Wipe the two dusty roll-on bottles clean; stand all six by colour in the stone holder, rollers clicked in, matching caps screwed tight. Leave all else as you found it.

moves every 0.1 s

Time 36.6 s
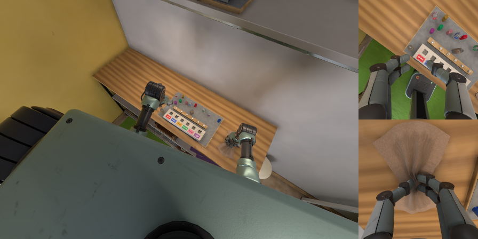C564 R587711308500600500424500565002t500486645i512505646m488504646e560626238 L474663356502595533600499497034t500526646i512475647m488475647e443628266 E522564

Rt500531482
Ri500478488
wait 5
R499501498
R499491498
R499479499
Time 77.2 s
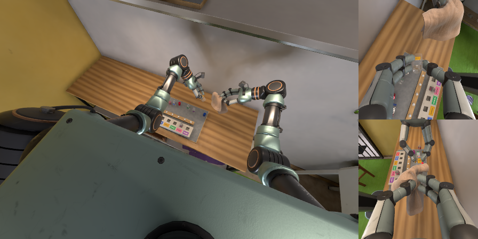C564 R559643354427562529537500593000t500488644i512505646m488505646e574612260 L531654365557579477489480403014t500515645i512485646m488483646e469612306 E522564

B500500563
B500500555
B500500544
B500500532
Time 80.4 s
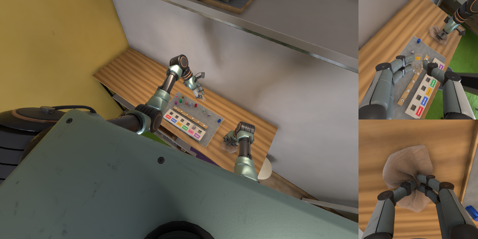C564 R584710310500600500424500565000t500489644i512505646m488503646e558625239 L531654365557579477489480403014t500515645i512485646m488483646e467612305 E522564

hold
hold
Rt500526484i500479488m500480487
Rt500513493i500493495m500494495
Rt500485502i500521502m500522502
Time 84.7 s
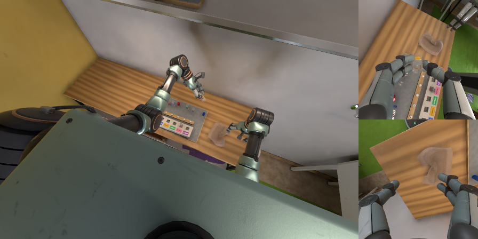C564 R584675310500600500424500565080t500451646i512548646m488548646e554626236 L531654365557579477489480403014t500515645i512485646m488482647e466612305 E522564

B499506424
R500500498 B500507421
B500507424
B500507426
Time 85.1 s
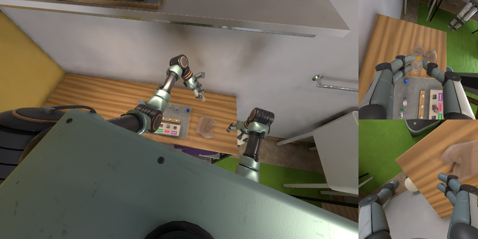C564 R584675310499600500424499565080t500451646i512548646m488548646e554626238 L531654365557579477489480403014t500515645i512485646m488482647e464612305 E522564

B500506433
B500505443
B499504451
B499503462
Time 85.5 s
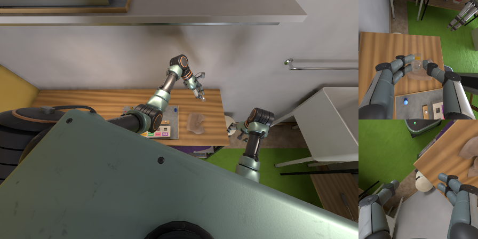C564 R584675309500600500424500565080t500451646i512548646m488548646e555626237 L531654365557579477489480403014t500515645i512485646m488482647e465612305 E522564

B500502474
B500501488
hold
hold
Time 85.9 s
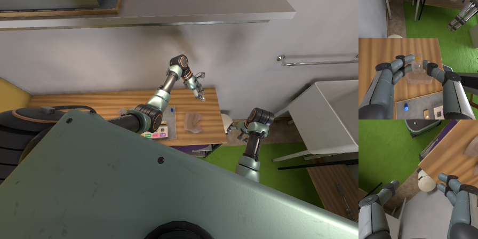C564 R584675310500600500424500565080t500451646i512548646m488548646e554626236 L531654365557579477489480403014t500515645i512485646m488482647e466612305 E522564

hold
hold
L493502496501500501500
L486504494501500503500
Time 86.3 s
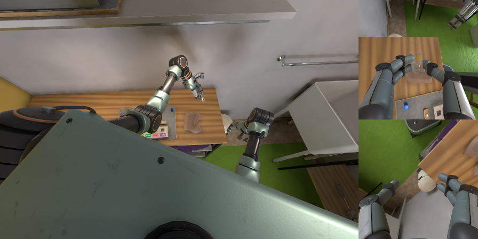C564 R584675310500600500424500565080t500451646i512548646m488548646e554626236 L529655364556580478489481403014t500515645i512485646m488482647e466613305 E522564

L478506491501500504500
L471507488502500505500
L463510484502499506500
L456511481503499508500
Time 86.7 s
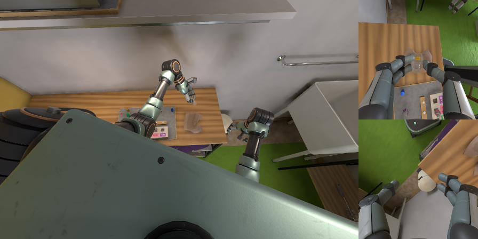C564 R584675310500600500424500565080t500451646i512548646m488548646e554626236 L516658359549585481492482402014t500515645i512485646m488482647e459618298 E522564

L453512480503500509500
L452512480503500509500i500511496m500515495
L452513480503500509500t500487495i500510496m500514495
L452513480503499509500
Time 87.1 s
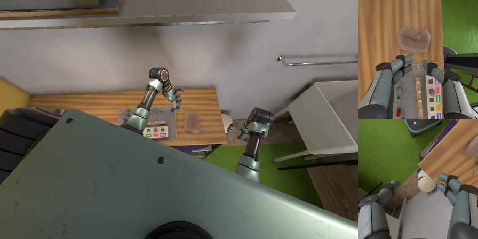C564 R584675310500600500424500565080t500451646i512548646m488548646e555626236 L495663351538591485494486401014t500515645i512485646m488483647e446624288 E522564

L453512481503499508500
L452513480503500509500
L454512481503500509500
L453513481503499509500
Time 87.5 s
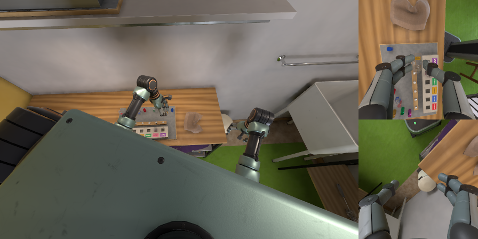C564 R584675310500600500424500565080t500451646i512548646m488548646e555626236 L475668343526596490497491400014t500515645i512485646m488483647e430625279 E522564

L453513480503499508500
L453513480503500508500
L453512480503500509500
L452513480503499509500
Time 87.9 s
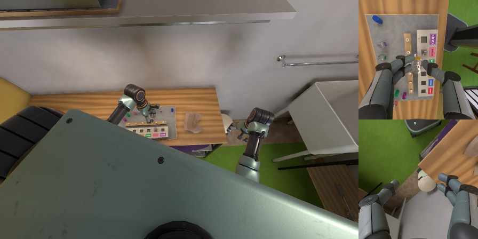C564 R584675310500600500424500565080t500451646i512548646m488548646e555626236 L454674335513599495498495400014t500515645i512485646m488483647e410620270 E522564

L453513481503499509500
L453514481503499509500
L461517484503500507500
L468523486502500506500
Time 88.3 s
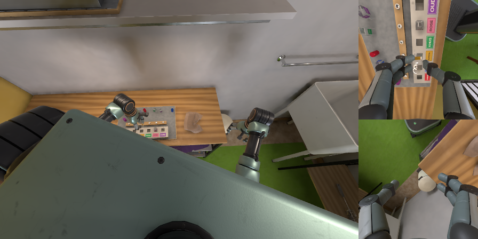C564 R584675310500600500424500565080t500451646i512548646m488548646e555626236 L437679329503600499500499400014t500515645i512485646m488483647e393609263 E522564

L482529492
L494532497
L500527499t500485493i500510496
L500520499t500483493i500512496m500516494
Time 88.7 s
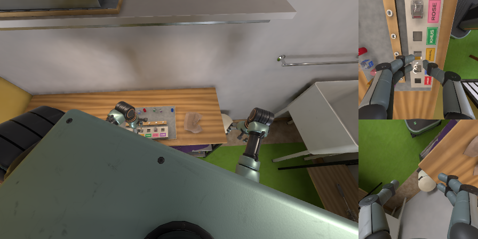C564 R584675310500600500424500565080t500451646i512548646m488548646e555626236 L432691327500600499500499400014t500515645i512485646m488483647e397612259 E522564

L500515500t500484493i500511496m500515494
L501511500t500486495i500509497m500513495
L500506499t500486494
hold
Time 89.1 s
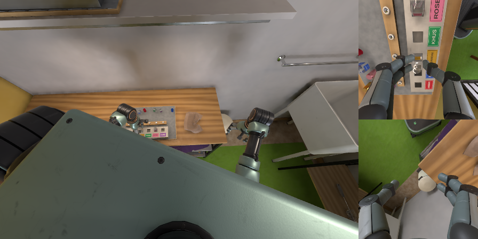C564 R584675310500600500424500565080t500451646i512548646m488548646e555626236 L432696327500600500500500400014t500515645i512485646m488483647e400614259 E522564

hold
hold
L500507499
L500513499
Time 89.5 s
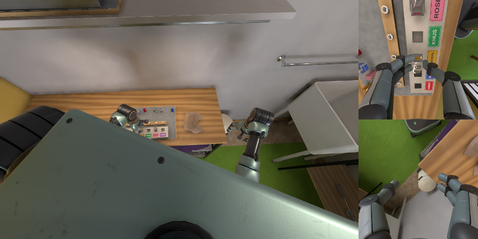C564 R584675310500600500424500565080t500451646i512548646m488548646e555626236 L432697327500600500500500400014t500515645i512485646m488483647e401615258 E522564

L500510499
Lt500485493i500510496m500514494
L500502500t500483492i500512495m500516494
Lt500481491i500513495m500518493
Lt500485493i500510496m500514495
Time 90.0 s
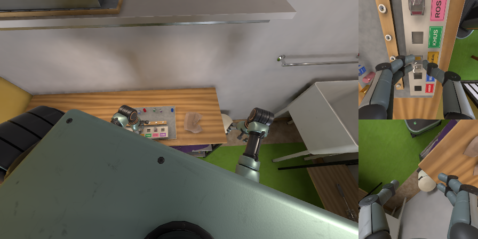C564 R584675310500600500424500565080t500451646i512548646m488548646e555626236 L432699327500600500500500400014t500515645i512485646m488483646e402616258 E522564

Lt500495498i500503499m500505499
Lt500501500i500499500m500499500
Lt500502500i500497500m500497500
Lt500503500i500496500m500496500
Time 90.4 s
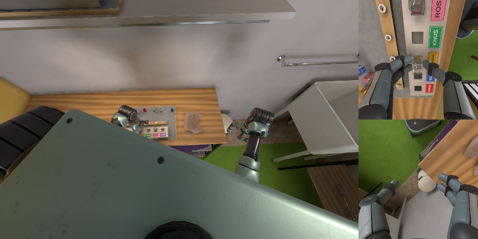C564 R584675310500600500424500565080t500451646i512548646m488548646e555626236 L432699327500600499500499400019t500517645i512483646m488481647e402616258 E522564

Lt500504500i500495500m500496500
L500501500501500500500t500509500i500491501m500494500
Lt500507500i500494501m500496500
L500500499
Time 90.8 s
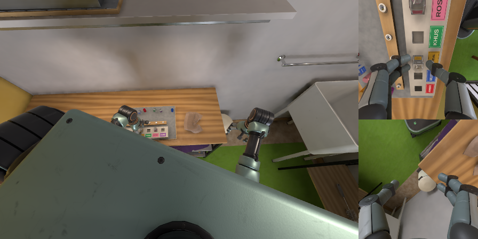C564 R584675310500600500424500565080t500451646i512548646m488548646e555626236 L432699327500600500500500400032t500525645i512476647m488476647e402616258 E522564

hold
hold
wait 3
L500499499
L500489499
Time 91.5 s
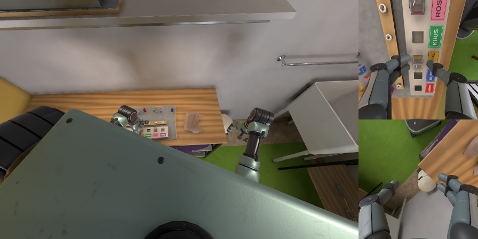C564 R584675310500600500424500565080t500451646i512548646m488548646e555626236 L432698327500600500500500400033t500526645i512476647m488475647e402615258 E522564

L500479501
L498473508500499500500
L496473518
L492483532500498500500
